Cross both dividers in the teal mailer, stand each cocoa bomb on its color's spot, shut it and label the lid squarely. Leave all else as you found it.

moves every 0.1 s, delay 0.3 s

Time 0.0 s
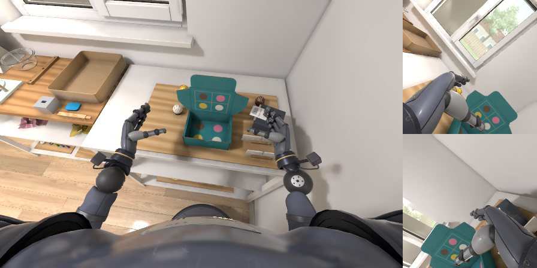C559 R551609331425497566566502575096t515488623i521606624m504606625r487607622l472604602e563622202 L460605328581498559559508420096t515512623i521394624m504394625r487393622l472396602e413617205

hold
B500500502
B500500507
B500500514
B500500521
B500500528
R499500500 L499500500 B500500535
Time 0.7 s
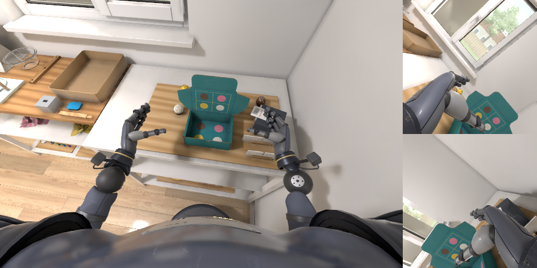C559 R551609331425497566566502575096t515488623i521606624m504606625r487607622l472604602e563622202 L460605328581498559559508420096t515512623i521394624m504394625r487393622l472396602e413617206

B500500541
B500500546
B499500552
L500500499 B499500557
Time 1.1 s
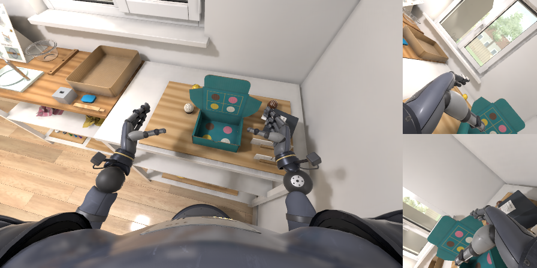C559 R551609331425497566566502575096t515488623i521606624m504606625r487607622l472604602e563622201 L460605329581498559559508420096t515512623i521394624m504394625r487393622l472396602e413617207

B500500563
R499500500 B500500567
L499500501 B500500571
B500500574
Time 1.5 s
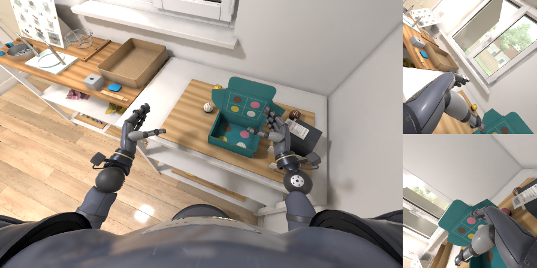C559 R550609331425497566566502575096t515488623i521606624m504606625r487607622l472604602e562622201 L460605328581498559559508420096t515512623i521394624m504394625r487393622l472396602e413617207

B500500578
B499500581
B499500583
B500500584
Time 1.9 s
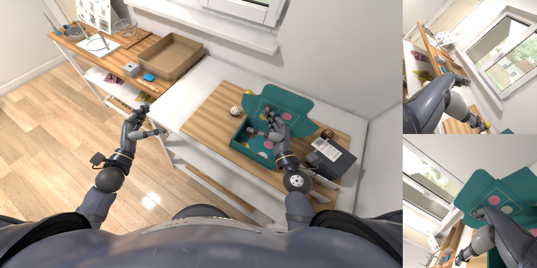C559 R550609331425497566566502575096t515488623i521606624m504606625r487607622l472604602e562622200 L460605328581498559559508420096t515512623i521394624m504394625r487393622l472396602e412617208

B500500585
R500500501 L500500500 B500500585
B499500585
B499500584
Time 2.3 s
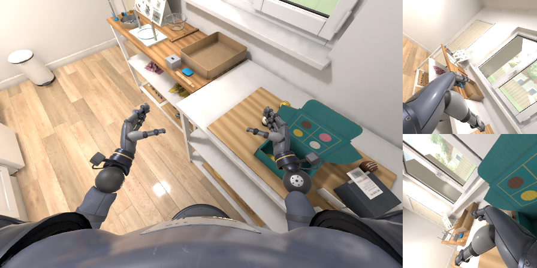C559 R550609331425497566566502575096t515488623i521606624m504606625r487607622l472604602e562622200 L460605328581498559559508420096t515512623i521394624m504394625r487393622l472396602e412617208

B500500583
B500500581
B500500579
B499500576
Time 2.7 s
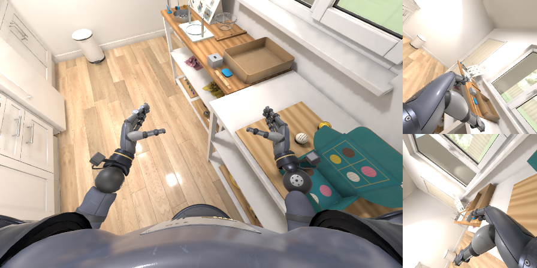C559 R550609331425497566566502575096t515488623i521606624m504606625r487607622l472604602e562622201 L460605328581498559559508420096t515512623i521394624m504394625r487393622l472396602e412617208

B500500572
B500500568
B500500563
R501500500 L501500501 B499500558
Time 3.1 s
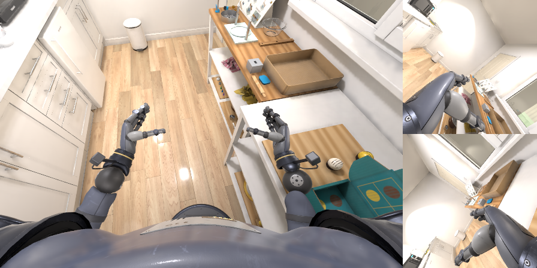C559 R550609331425497566566502575096t515488623i521606624m504606625r487607622l472604602e562622201 L460605328581498559559508420096t515512623i521394624m504394625r487393622l472396602e412617207

B499500553
B500500548
B500500542
B500500535
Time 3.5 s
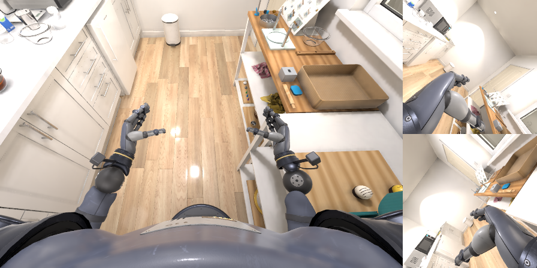C559 R550609331425497566566502575096t515488623i521606624m504606625r487607622l472604602e562622201 L460605328581498559559508420096t515512623i521394624m504394625r487393622l472396602e412617207

B500500528
R501500499 L501500500 B500500522
B500500516
L501500500 B500500509
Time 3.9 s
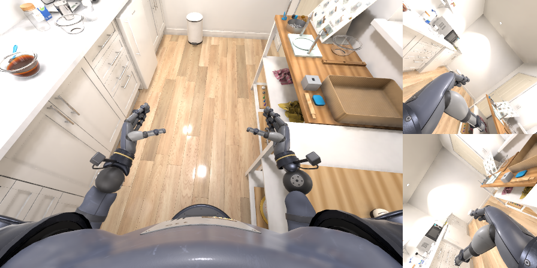C559 R550609331425497566566502575096t515488623i521606624m504606625r487607622l472604602e562622202 L460605328581498559559508420096t515512623i521394624m504394625r487393622l472396602e413617206

R501500500 B503500502
B512500496
B525500492
B539500488
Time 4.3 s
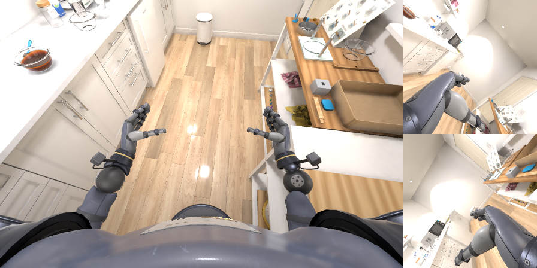C559 R551609331425497566566502575096t515488623i521606624m504606625r487607622l472604602e563622202 L460605328581498559559508420096t515512623i521394624m504394625r487393622l472396602e413617205

B550499485
B557499483
B560499483
B561499484
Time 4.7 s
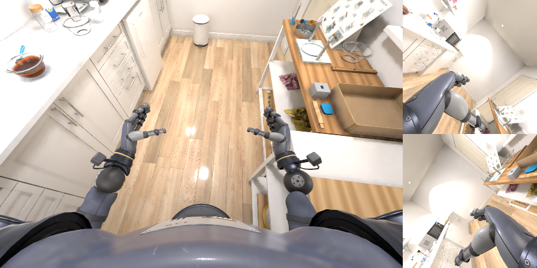C559 R551609331425497566566502575096t515488623i521606624m504606625r487607622l472604602e563622201 L460605329581497559559508420096t515512623i521394624m504394625r487393622l472396602e413617203

B557499484
B550499487
B539500489
B526500493
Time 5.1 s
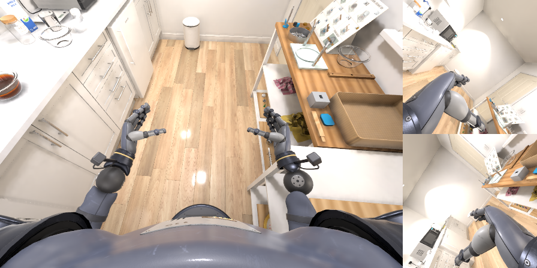C559 R551609331425497566566502575096t515488623i521606624m504606625r487607622l472604602e563622199 L460605328581498559559508420096t515512623i521394624m504394625r487393622l472396602e413617201

B512500496
B503500496
B500500493
B501500486
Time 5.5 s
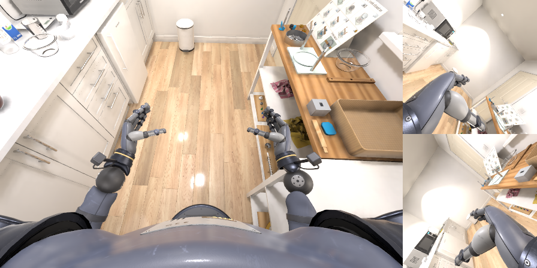C559 R551609330425497566566503575096t515488623i521606624m504606625r487607622l472604602e563621200 L460605328581498559559508420096t515512623i521394624m504394625r487393622l472396602e413617203

B502500479
B503500473
L501500501 B503500467
B504500461
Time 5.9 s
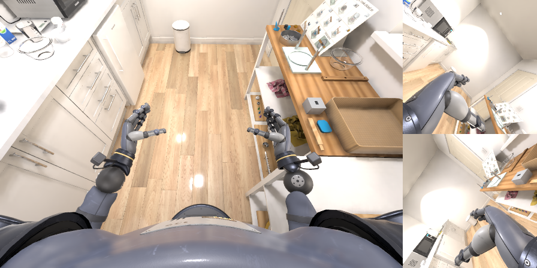C559 R551609331425497566566502575096t515488623i521606624m504606625r487607622l472604602e563622203 L460605329581497559559508420096t515512623i521394624m504394625r487393622l472396602e413617205

R501500499 B504500456
R501500500 B505500451
L501500501 B506500445
B506500440
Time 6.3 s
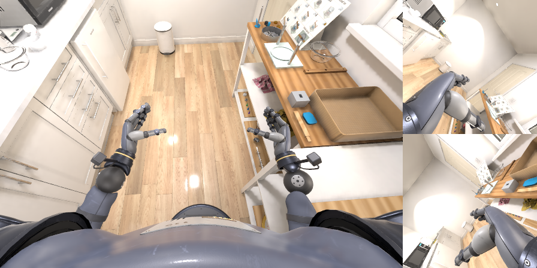C559 R551609331425497566566502575096t515488623i521606624m504606625r487607622l472604602e563622203 L460605329581497559559508420096t515512623i521394624m504394625r487393622l472396602e413617204

B506499435
B507499432
R501500499 B508499428
B508499425
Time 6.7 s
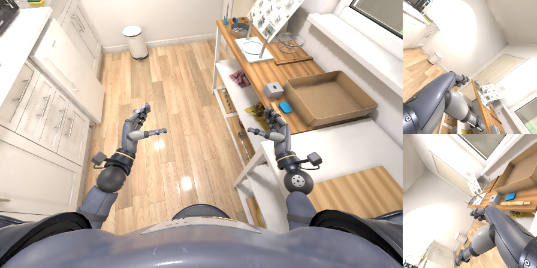C559 R551609331425497566566502575096t515488623i521606624m504606625r487607622l472604602e564621203 L461605329581498559559508420096t515512623i521394624m504394625r487393622l472396602e414617203

B508499422
B508499420
B508499418
B508499416
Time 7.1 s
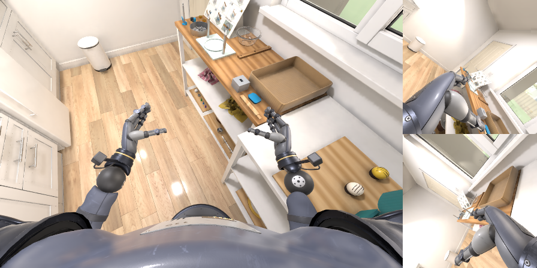C559 R551609330425497566566502575096t515488623i521606624m504606625r487607622l472604602e564621203 L461605329581498559559508420096t515512623i521394624m504394625r487393622l472396602e414617202

B509499415
L501500500 B509499415
B509499415
B508499415
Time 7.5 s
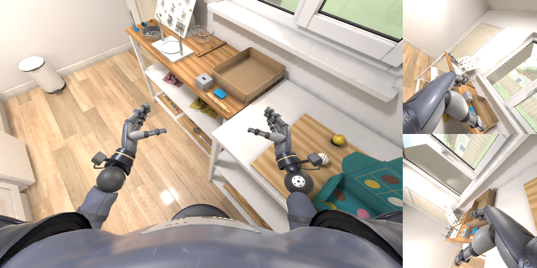C559 R551609331425497566566502575096t515488623i521606624m504606625r487607622l472604602e564621203 L461605329581498559559508420096t515512623i521394624m504394625r487393622l472396602e414618202

B508499416
B508499417
B508499419
B508499421
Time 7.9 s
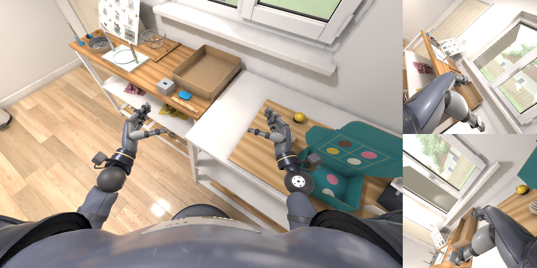C559 R551609330425497566566502575096t515488623i521606624m504606625r487607622l472604602e564621203 L461605329581498559559508420096t515512623i521394624m504394625r487393622l472396602e414618202

B508499424
B507499428
B507499431
B506499435
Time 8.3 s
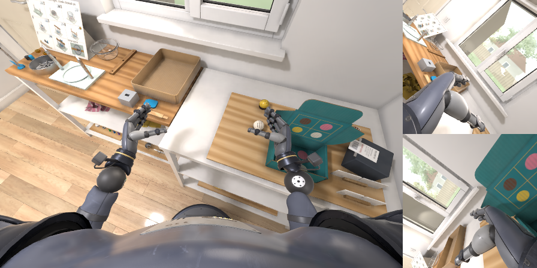C559 R551609331425497566566502575096t515488623i521606624m504606625r487607622l472604602e564621203 L461605329581498559559508420096t515512623i521394624m504394625r487393622l472396602e414618202

L499500500 B506499439
B505499444
B505499449
R499500500 B504499454
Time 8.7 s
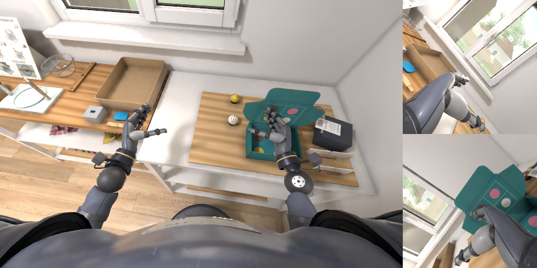C559 R551609330425497566566502575096t515488623i521606624m504606625r487607622l472604602e564621203 L461605329581498559559508420096t515512623i521394624m504394625r487393622l472396602e414618203

B504499460
B503499466
L499500499 B503499472
B502499477
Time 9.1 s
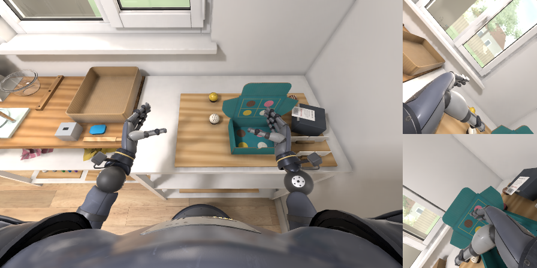C559 R551609331425497566566502575096t515488623i521606624m504606625r487607622l472604602e564621202 L461605329581498559559508420096t515512623i521394624m504394625r487393622l472396602e414618204

B502499483
R499500501 B501499490
hold
hold
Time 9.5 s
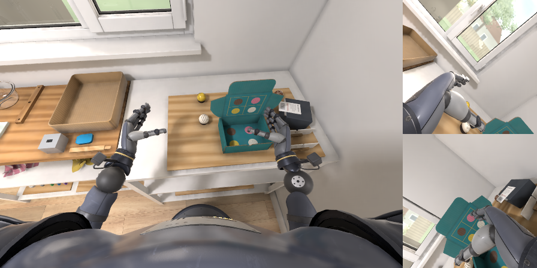C559 R551609331425497566566502575096t515488623i521606624m504606625r487607622l472604602e564621202 L460605329581498559559508420096t515512623i521394624m504394625r487393622l472396602e413617204

hold
hold
hold
B500500500
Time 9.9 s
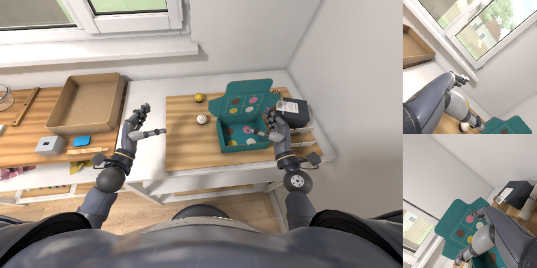C559 R551609331425497566566502575096t515488623i521606624m504606625r487607622l472604602e563622202 L460605329581498559559508420096t515512623i521394624m504394625r487393622l472396602e413617205

Lr500503501
Li501500500m501500500r500525500l501510505
Li502500500m502500500r501555484l504540505
Li502500500r502558458l507562483
Lr502537448l506551456
Lr501512463l503523457
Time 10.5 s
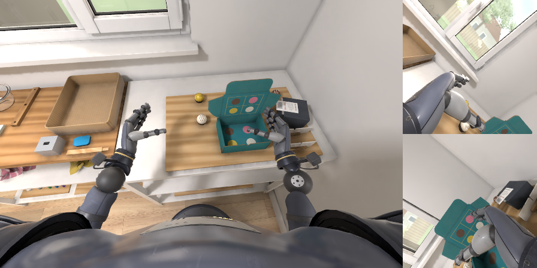C559 R551609331425497566566502575096t515488623i521606624m504606625r487607622l472604602e563622202 L460605329581498559559508420096t515512623i521394624m504394625r487401623l472398603e413617205

Lr501501484l500502475
Ll500499494
Ll501500498
Rr500498500 Ll501500498
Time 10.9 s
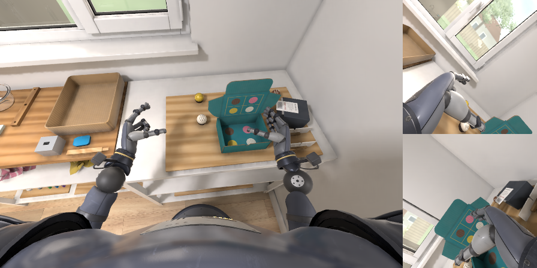C559 R551609331425497566566502575096t515488623i521606624m504606625r487607622l472604602e563622202 L460605329581498559559508420096t515512623i523394624m506394625r489460571l479463569e413617205

Ri501500500m501500500r500475500l501490505
Ri502500500m502500500r501445484l504460505
Ri502500500r502442458l507438483
Rr502463446l506449456
Rr501488463l503477457
